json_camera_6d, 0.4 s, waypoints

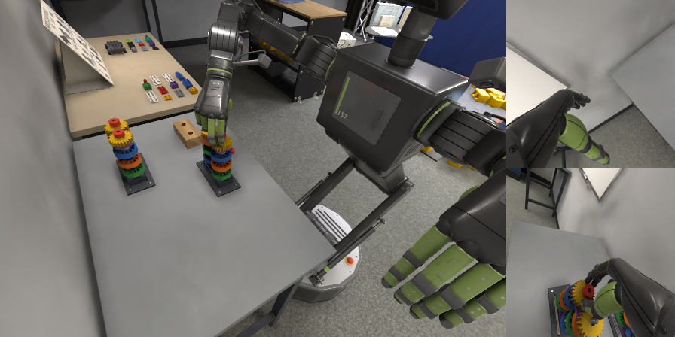R -84 -86 617, -7 70 71, -16 69 -70, 28, tips 15 26 124, 24 68 125, 6 69 125, -10 40 66, -22 39 59. L 202 104 278, -7 70 71, 84 -34 41, 96, tips 15 12 123, 21 -106 124, 4 -106 125, -13 -107 122, -28 -104 102. Base. Camera 565, 7 -70 -71
{"right": {"position": [-0.084, -0.086, 0.617], "rotation": [0.984, 0.163, -0.064, -0.161, 0.693, -0.703], "gripper": 0.028, "thumb": [0.015, 0.026, 0.124], "index": [0.024, 0.068, 0.125], "middle": [0.006, 0.069, 0.125], "ring": [-0.010, 0.040, 0.066], "little": [-0.022, 0.039, 0.059]}, "left": {"position": [0.202, 0.104, 0.278], "rotation": [-0.531, -0.632, 0.564, 0.845, -0.340, 0.413], "gripper": 0.096, "thumb": [0.015, 0.012, 0.123], "index": [0.021, -0.106, 0.124], "middle": [0.004, -0.106, 0.125], "ring": [-0.013, -0.107, 0.122], "little": [-0.028, -0.104, 0.102]}, "base": [0.000, 0.000, 0.000]}

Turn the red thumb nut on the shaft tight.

{"right": {"position": [-0.084, -0.087, 0.617], "rotation": [0.977, 0.191, -0.094, -0.201, 0.687, -0.698], "gripper": 0.019, "thumb": [0.015, 0.030, 0.124], "index": [0.024, 0.064, 0.125], "middle": [0.006, 0.062, 0.125], "ring": [-0.010, 0.040, 0.066], "little": [-0.021, 0.039, 0.058]}, "left": {"position": [0.202, 0.104, 0.278], "rotation": [-0.532, -0.630, 0.566, 0.844, -0.340, 0.415], "gripper": 0.096, "thumb": [0.015, 0.012, 0.123], "index": [0.021, -0.106, 0.124], "middle": [0.004, -0.106, 0.125], "ring": [-0.013, -0.107, 0.122], "little": [-0.028, -0.104, 0.102]}, "base": [0.000, 0.000, 0.000]}
